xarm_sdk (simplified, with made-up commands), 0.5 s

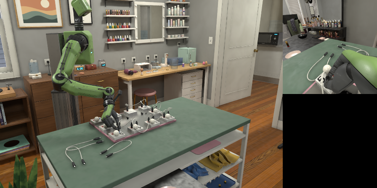R 386 -606 892, 54 -31 -78, -47 -88 2, 0, tips 16 35 124, 16 56 125, 7 45 62, -10 43 56. Base. Camera 563 -1697 1415, -4 96 -29, 100 3 -2
arm.set_servo_cartesian([386.0, -606.0, 892.0, 178.4, -38.4, -27.1])
arm.set_gripper_position(4)
arm.move_thumb(16.3, 35.5, 123.8)
arm.move_index(15.9, 56.3, 125.3)
arm.move_middle(6.8, 45.5, 62.3)
arm.move_ring(-9.9, 43.3, 55.8)
base.move(0.0, 0.0, 0.0)

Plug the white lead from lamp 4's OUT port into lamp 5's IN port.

arm.set_servo_cartesian([386.7, -607.3, 883.8, 178.7, -38.2, -24.7])
arm.set_gripper_position(0)
arm.move_thumb(18.3, 57.5, 114.8)
arm.move_index(20.0, 34.2, 115.2)
arm.move_middle(6.7, 45.5, 62.2)
arm.move_ring(-9.9, 43.4, 55.8)
base.move(0.1, 0.0, 0.0)
